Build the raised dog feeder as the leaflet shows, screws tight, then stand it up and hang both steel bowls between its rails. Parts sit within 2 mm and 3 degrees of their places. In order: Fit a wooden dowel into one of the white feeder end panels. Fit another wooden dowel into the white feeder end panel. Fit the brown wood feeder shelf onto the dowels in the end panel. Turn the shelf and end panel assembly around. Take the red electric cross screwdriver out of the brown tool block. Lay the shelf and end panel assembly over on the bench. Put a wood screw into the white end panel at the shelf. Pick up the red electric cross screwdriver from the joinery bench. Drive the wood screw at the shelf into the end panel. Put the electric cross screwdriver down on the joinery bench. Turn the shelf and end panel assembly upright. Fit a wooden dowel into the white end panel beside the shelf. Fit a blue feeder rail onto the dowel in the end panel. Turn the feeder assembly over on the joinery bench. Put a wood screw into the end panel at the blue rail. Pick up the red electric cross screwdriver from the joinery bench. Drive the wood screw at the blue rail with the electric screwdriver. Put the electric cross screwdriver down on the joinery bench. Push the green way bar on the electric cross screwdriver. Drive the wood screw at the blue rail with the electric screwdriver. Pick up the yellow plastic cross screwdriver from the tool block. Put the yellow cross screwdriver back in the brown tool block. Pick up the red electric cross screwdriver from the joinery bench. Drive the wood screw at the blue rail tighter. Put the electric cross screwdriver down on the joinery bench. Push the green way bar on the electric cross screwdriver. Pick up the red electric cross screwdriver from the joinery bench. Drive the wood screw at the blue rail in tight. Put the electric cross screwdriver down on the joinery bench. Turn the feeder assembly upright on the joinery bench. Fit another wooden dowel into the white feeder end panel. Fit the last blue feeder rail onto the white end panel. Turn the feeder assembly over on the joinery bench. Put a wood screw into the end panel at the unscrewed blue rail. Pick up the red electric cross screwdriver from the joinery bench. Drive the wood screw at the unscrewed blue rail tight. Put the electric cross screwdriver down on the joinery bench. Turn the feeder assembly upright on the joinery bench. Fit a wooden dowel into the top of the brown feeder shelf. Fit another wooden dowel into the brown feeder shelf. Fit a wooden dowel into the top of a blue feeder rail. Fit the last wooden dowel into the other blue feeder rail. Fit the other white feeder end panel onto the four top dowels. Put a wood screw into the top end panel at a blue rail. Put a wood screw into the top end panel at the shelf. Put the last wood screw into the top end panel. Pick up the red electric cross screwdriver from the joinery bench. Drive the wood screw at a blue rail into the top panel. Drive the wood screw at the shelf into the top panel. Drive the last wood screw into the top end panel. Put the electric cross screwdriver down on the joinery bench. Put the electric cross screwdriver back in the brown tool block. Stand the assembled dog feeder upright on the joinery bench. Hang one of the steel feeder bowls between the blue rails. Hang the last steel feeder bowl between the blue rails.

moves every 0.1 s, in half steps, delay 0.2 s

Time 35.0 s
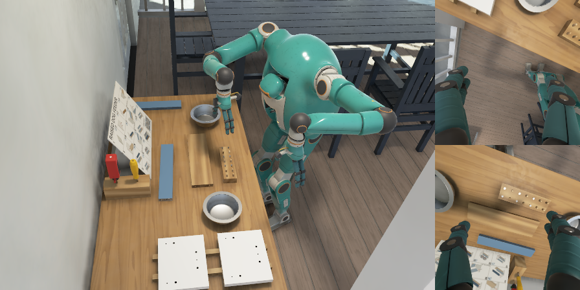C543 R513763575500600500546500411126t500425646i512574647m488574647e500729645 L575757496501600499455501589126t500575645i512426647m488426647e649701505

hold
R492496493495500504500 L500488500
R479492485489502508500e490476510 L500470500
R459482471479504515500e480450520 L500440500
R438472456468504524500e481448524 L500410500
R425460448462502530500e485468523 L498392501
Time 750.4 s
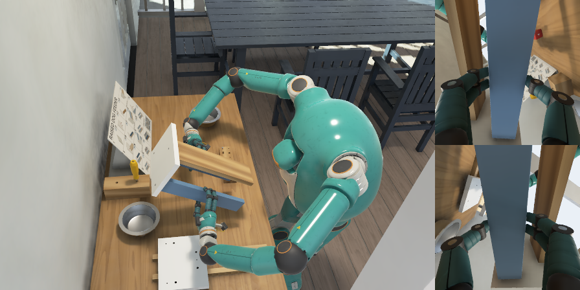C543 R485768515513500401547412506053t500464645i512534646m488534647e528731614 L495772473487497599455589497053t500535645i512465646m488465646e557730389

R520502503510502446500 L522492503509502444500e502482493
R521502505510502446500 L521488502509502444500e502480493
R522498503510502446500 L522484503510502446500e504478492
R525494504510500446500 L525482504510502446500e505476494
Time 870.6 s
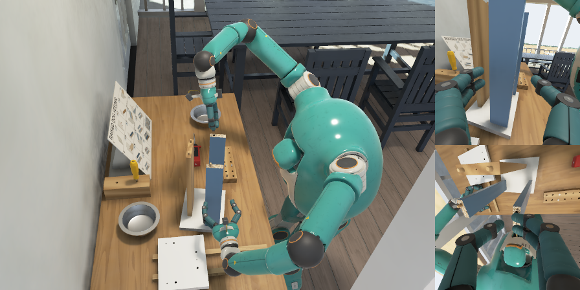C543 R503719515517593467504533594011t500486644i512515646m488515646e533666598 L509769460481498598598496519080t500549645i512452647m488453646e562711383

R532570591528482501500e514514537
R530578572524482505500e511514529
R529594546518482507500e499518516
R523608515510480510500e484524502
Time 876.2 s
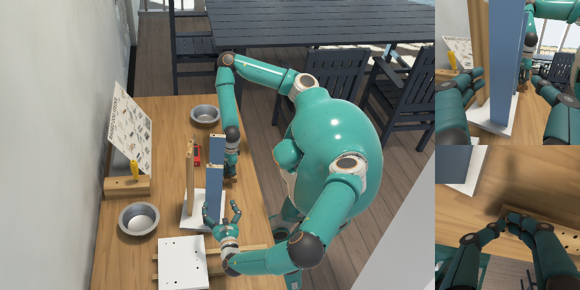C543 R521808537500600500455500590001t500490646i512509647m488507647e517700593 L509769460481498598598496519080t500549645i512452647m488453646e562711383

hold
hold
hold
hold
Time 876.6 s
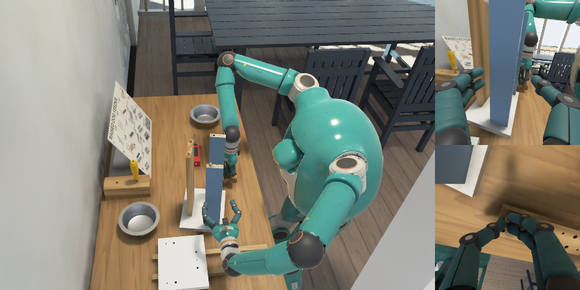C543 R521808537500600500455500590001t500489645i512509647m488507646e517700593 L509769460481498598598496519080t500549645i512452647m488453646e562711383

R500496500
R500492500
R500486500e504484499
R500482500
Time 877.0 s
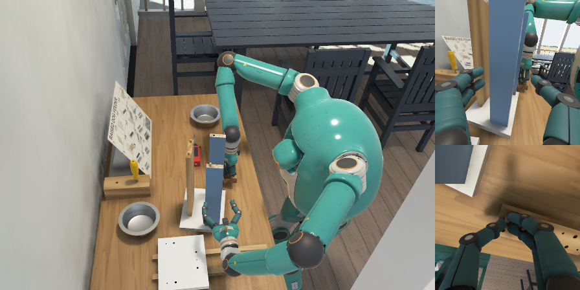C543 R521807537500600500455500590002t500489645i512509647m488507646e517699593 L509769460481498598598496519080t500549645i512452647m488453646e562711383

R500482500
R501484502
R500484500
R499490498
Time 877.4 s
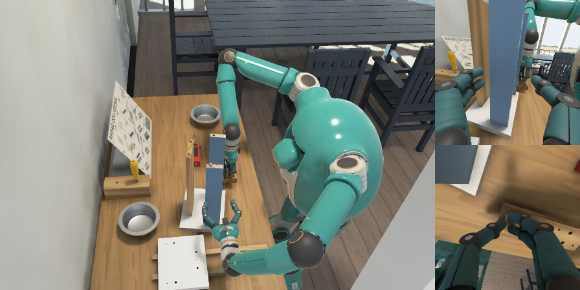C543 R522804537500600500455500589002t500489645i512509647m488507646e518696593 L509769460481498598598496519080t500549645i512452647m488453646e562711383

hold
R500500500
hold
hold
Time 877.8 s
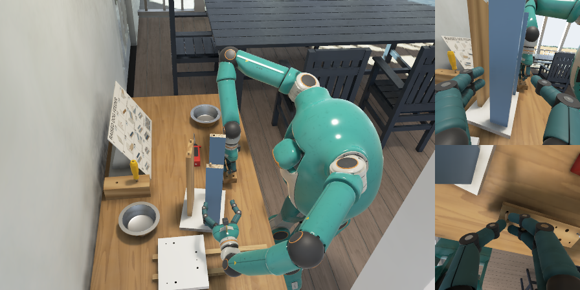C543 R521802537500600500455500589002t500489645i512509647m488507646e518695594 L509769460481498598598496519080t500549645i512452647m488453646e562711383

R500494500
R500488500
R500474500
R499458498500502500500
R494438499500504500500
R493424500500508500500e525446517
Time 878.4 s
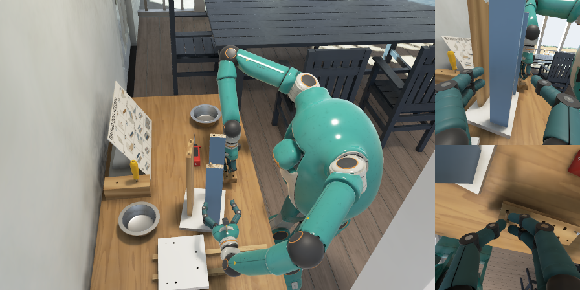C543 R521798537500600500455500590002t500489645i512509647m488507646e520691595 L509769460481498598598496519080t500549645i512452647m488453646e562711383

R489410498500512500500
R484402499500514500500
R484398499500514500500
R483398500502516499500
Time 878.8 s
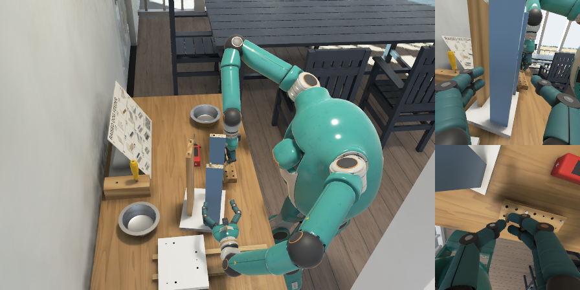C543 R520783537500600500461500592002t500489645i512509647m488507646e524682599 L509769460481498598598496519080t500549645i512452647m488453646e562711383

R482398499502516499500e533456515
R483398497500516500500e534456510
R483398497500516500500e533458508
R485398496500514500500
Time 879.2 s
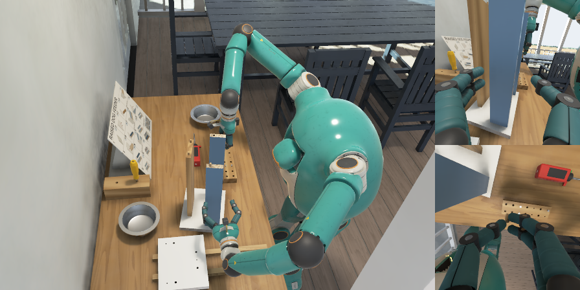C543 R516761537500600500471500596002t500489645i512509647m488507646e532673604 L509769460481498598598496519080t500549645i512452647m488453646e562711383

R488402487500512497500
R491402477502510499500
R495404469500506500500
R497404462500506500500e510462466
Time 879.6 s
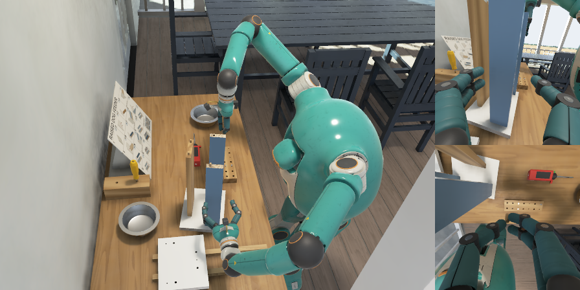C543 R513739535500600500482500598002t500490645i512509647m488507646e538665605 L509769460481498598598496519080t500549645i512452647m488453646e562711383

R494414458500506500500e507464455
R489426451500506500500e501468447
R477450438502506499500
R467470428500508500500
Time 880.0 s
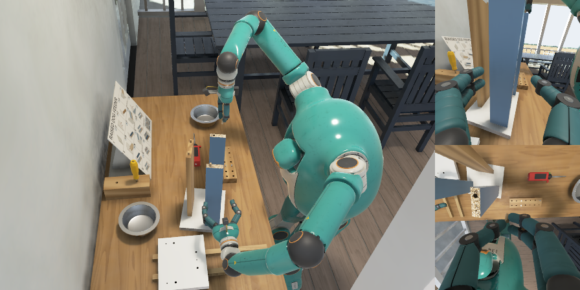C543 R512716526500600500487500599002t500489645i512509647m488507646e540656594 L509769460481498598598496519080t500549645i512452647m488453646e562711383

R469496434500508500500
R476514451
R485524473500502503500
R493526490498502501500
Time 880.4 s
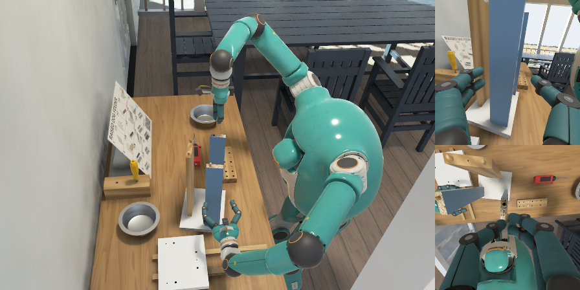C543 R506711513501600500492500600002t500489645i512509647m488507646e536655582 L509769460481498598598496519080t500549645i512452647m488453646e562711383

R499518498
R500510500500500500500
hold
hold
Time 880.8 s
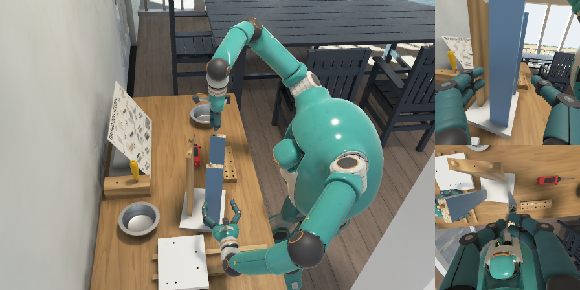C543 R505716510500600500493500600002t500489645i512509647m488507646e533657579 L509769460481498598598496519080t500549645i512452647m488453646e562711383

hold
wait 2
R500504503501500502500
R500508507
R500514510502500503500
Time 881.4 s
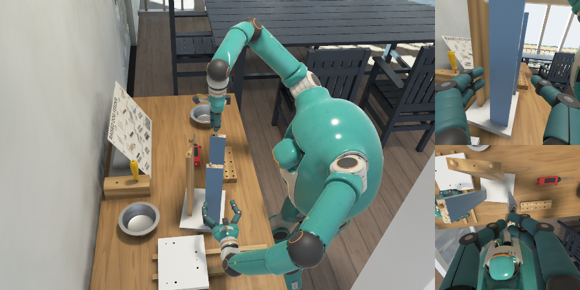C543 R504716510500600500493500600002t500489645i512509647m488507646e533657579 L509769460481498598598496519080t500549645i512452647m488453646e562711383

R499518513502500503500
R498516511502500503500e505496506
R499510508
hold
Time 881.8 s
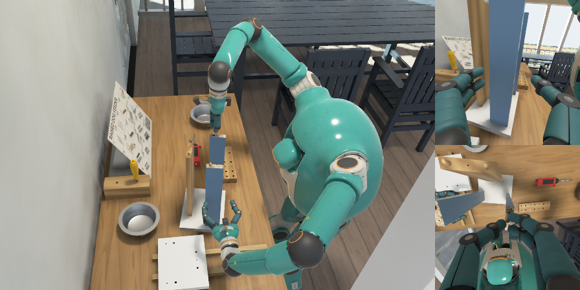C543 R504719512498600501493498600002t500489645i512509647m488507646e533657580 L509769460481498598598496519080t500549645i512452647m488453646e562711383

hold
hold
hold
hold
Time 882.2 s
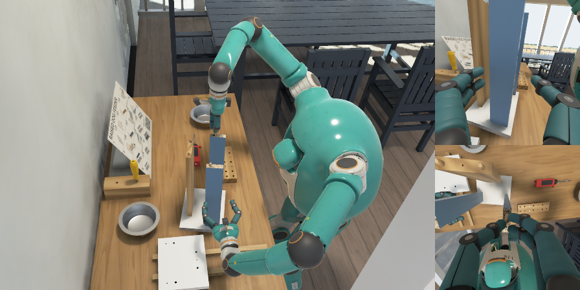C543 R504720513497600502493498600002t500489645i512509647m488507646e534656581 L509769460481498598598496519080t500549645i512452647m488453646e562711383

R502502499
hold
R502504499
R503506500
R501508502
R500506500
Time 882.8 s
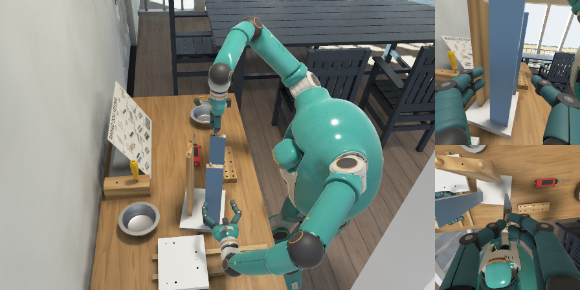C543 R505721512497600502493498600002t500489645i512509647m488507646e534656581 L509769460481498598598496519080t500549645i512452647m488453646e562711383

R500504500
R500504500
R500502500
hold
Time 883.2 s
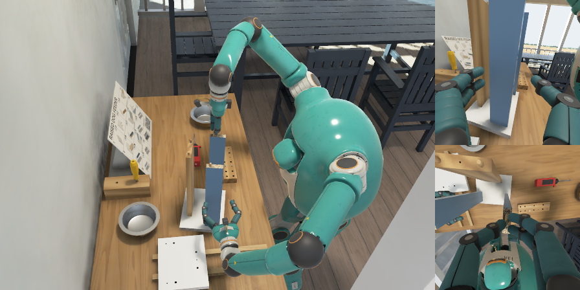C543 R505722513497600502493498600002t500490645i512509647m488507646e534657581 L509769460481498598598496519080t500549645i512452647m488453646e562711383

hold
R500502500
hold
R500504500
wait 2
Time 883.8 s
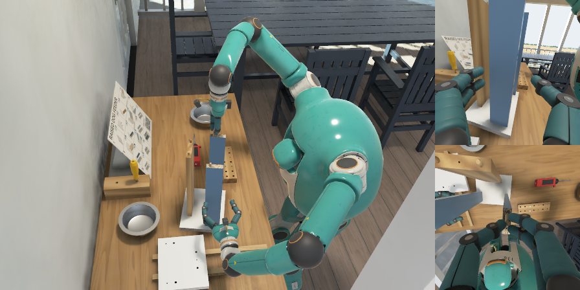C543 R505722513497600502493498600001t500490645i512509647m488507646e534657581 L509769460481498598598496519080t500549645i512452647m488453646e562711383

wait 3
Ri500499500
Rt500498500i500502500m500502500
Rt500497500i500503500m500503500
Rt500495500i500505500m500505500
Rt500492500i500509500m500509500
Rt500484501i500516500m500517501
